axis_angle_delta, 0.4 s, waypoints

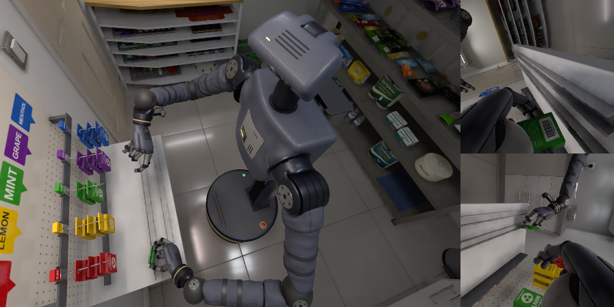R 516 -104 238, 75 22 -62, -37 92 -12, 75, tips 15 2 125, 24 91 126, 7 92 126, -10 40 66, -21 39 60. L 527 220 59, 85 -26 -47, 33 94 8, 47, tips 15 -15 124, 23 -77 125, 7 -77 125, -10 -41 58, -21 -40 52. Base. Camera 346 311 948, -23 -42 -88, -94 31 9

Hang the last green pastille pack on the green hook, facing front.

right position: -2.5 1.9 -0.5; rotation: -0.21 -0.26 0.94 17.2; thumb: 0.0 0.0 0.0; index: 0.0 0.0 0.0; middle: 0.0 0.0 0.0; ring: 0.0 0.0 0.0; little: 0.0 0.0 0.0
left position: -0.4 -1.3 0.6; rotation: 0.23 -0.28 -0.93 17.3; gripper: 3.3; thumb: 0.1 -1.2 -0.2; index: 0.0 0.6 -0.1; middle: 0.0 0.6 -0.1; ring: 0.0 -0.1 -0.2; little: 0.0 0.0 0.0
base: 0.0 0.0 0.0
